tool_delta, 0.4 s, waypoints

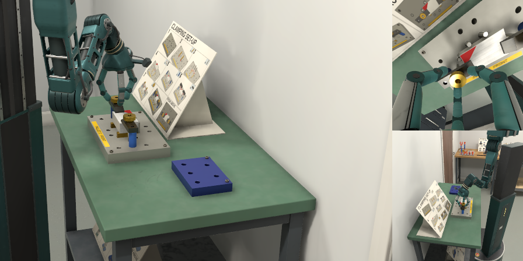R -214 676 1880, 0 100 0, -69 0 -72, 46, tips 0 -31 153, 27 16 153, -27 16 153. Base. Camera 787, 1 38 92, 100 -3 0

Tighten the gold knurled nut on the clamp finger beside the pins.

R497503502500500498499t500501500i500500500m501500500 B500500500
